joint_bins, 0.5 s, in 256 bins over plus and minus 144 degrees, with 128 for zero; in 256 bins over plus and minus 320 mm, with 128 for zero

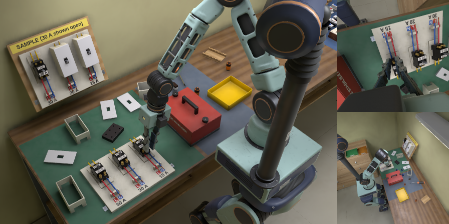R joints 7 39 52 129 -52 27 -96, 317 281 869, 0 19 -98, -1 98 19, 16. Torso joints 365. Base. Camera -398 763 1920, 55 -44 -71, -62 -79 1

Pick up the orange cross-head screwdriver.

135 125 136 128 135 134 123 36 128 128 128 128
